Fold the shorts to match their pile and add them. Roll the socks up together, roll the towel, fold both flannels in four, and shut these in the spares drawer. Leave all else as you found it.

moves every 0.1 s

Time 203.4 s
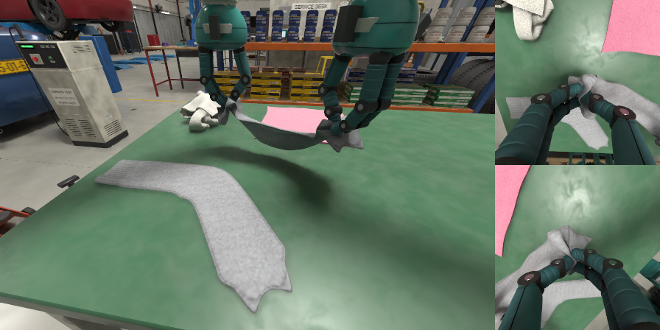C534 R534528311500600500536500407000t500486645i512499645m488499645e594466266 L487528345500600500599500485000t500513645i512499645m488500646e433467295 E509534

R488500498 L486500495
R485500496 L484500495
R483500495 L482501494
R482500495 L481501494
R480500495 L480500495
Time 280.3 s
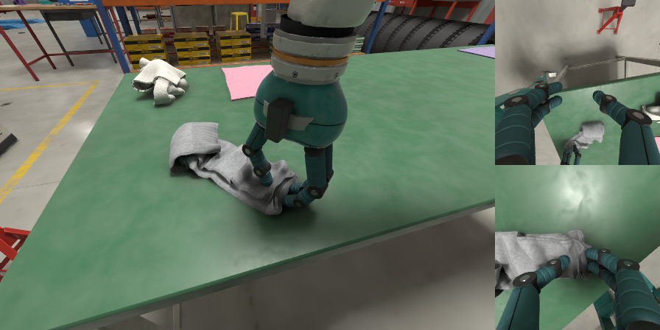C543 R511550289496600502579504438022t500480645i512518647m488520647e584472285 L411509288500600500497500600045t500532645i512470646m488469646e368436229 E497543

R498501501t500505500i500495500m500495500
R498501502t500505500i500495500m500495500
R498501502t500505500i500495500m500495500
Rt500505500i500494500m500495500
R500501501t500505500i500494500m500494500
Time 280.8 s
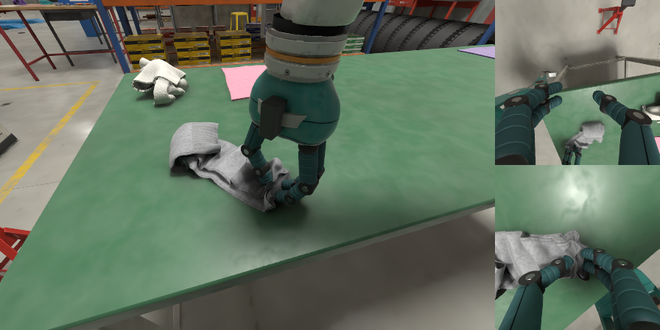C543 R509549290497600502579504438009t500486645i512512647m488514647e583472285 L411509288500600500497500600045t500532645i512470646m488469646e368436229 E497543

Rt500505500i500494500m500494500
Rt500501500i500493499m500494499
Ri500492499m500493499
R500502500t500500499i500491498m500493499
Rm500493499
Ri500496498m500493499
Rm500492499
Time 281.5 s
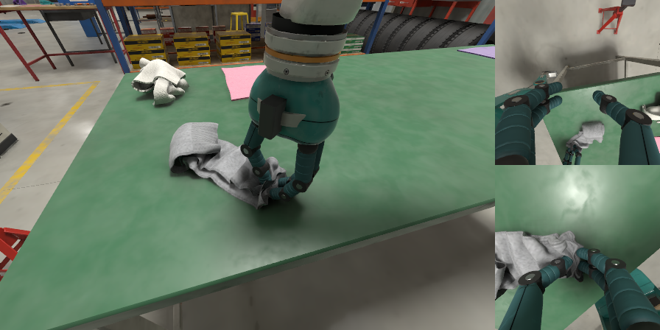C543 R509549290497600502579504438004t500485646i512506648m488506648e583472285 L411509288500600500497500600045t500532645i512470646m488469646e368436229 E497543

Rt500505499i500494498m500496498
Rt500512495i500488495m500491495
R500501501t500520491i500482492m500485492
R498495502t500525487i500479489m500481490
R497489503500500499500
R496485504499500499500
R495484504499500499500
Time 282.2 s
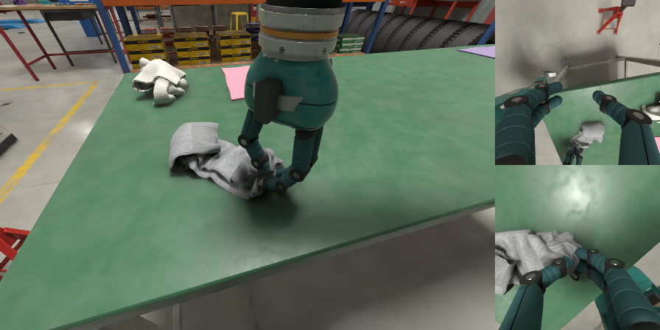C543 R508545291497600502579503438000t500487645i512504647m488504647e582470286 L411509288500600500497500600045t500532645i512470646m488469646e368436229 E497543

R494484505499500499500t500523488
R494484505499500499500
R494484505499500499500
R494484506
R493483506500501499500
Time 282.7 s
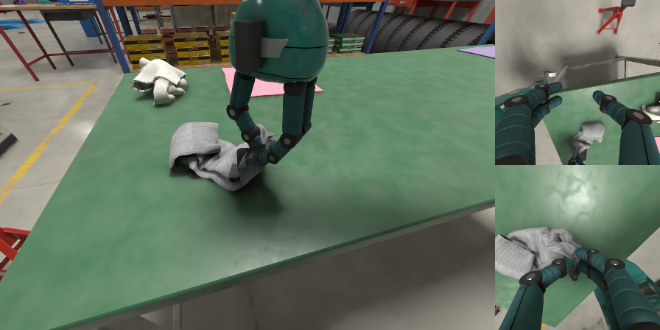C543 R505536294499600500579501438000t500487645i512504647m488504647e578465287 L411509288500600500497500600045t500532645i512470646m488469646e368436229 E497543

R492483507500502499500
R490484507499503499500
R488483508500504500500e488488502
R487483509500505500500
R487483510500505500500i500480489
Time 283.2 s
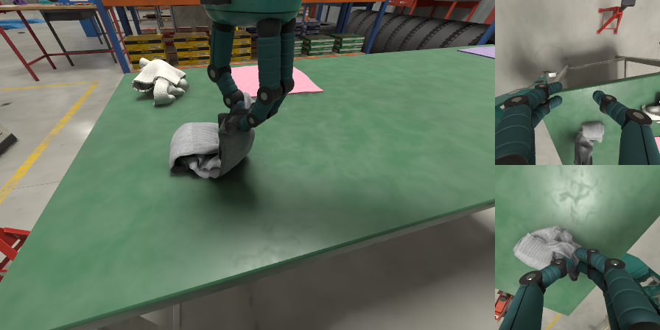C543 R499527298500600500575500433000t500487645i512504647m488504647e572459288 L411509288500600500497500600045t500532645i512470646m488469646e368436229 E497543

R487484510500504500500
R487483510500504500500
R488483510500505500500
R490482510501506500500
R493482509501507500500
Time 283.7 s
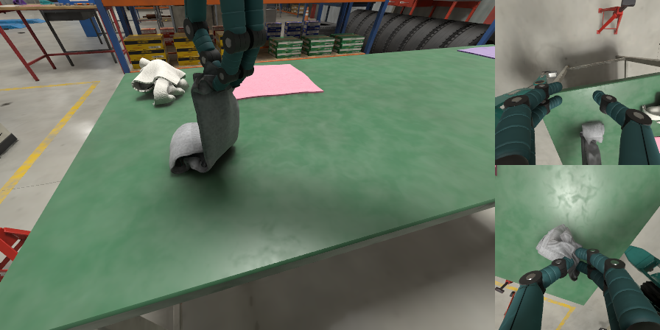C543 R493517304500600500568500427000t500487645i512504647m488504647e565455289 L411509288500600500497500600045t500532645i512470646m488469646e368436229 E497543

R496480509500509500500
R497480509500511500500
R498480509500513500500
R498479509500514500500
R498478509500514500500e495485498
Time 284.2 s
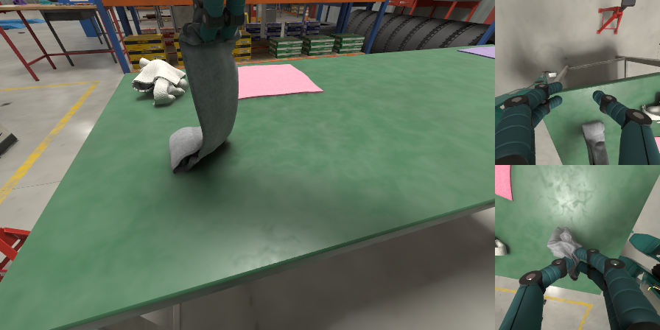C543 R491506309500600500550500414000t500487645i512504647m488504647e562449288 L411509288500600500497500600045t500532645i512470646m488469646e368436229 E497543

R499478509500514500500
R500478509500514500500
R500478508500514500500
R500478507501514499500
R500479506501515499500
